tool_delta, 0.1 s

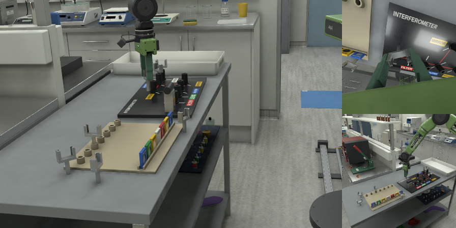R -105 412 1643, 0 100 0, -33 0 94, 47. Base. Camera 546, -2 32 95, 100 6 0

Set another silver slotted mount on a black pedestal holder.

R464542500500500495490 B500500500
